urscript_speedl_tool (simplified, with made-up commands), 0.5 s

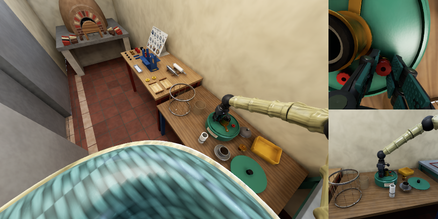R 452 803 517, 0 100 0, -100 0 0, 24. Base. Camera 1619, 0 80 61, 100 0 0

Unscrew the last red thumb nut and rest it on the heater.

speedl(in_tool([0.004, 0.005, 0.000, 0.01, 0.00, 1.32]), a=5)
rq_move(172)
set_base([0.000, 0.000, -0.002])
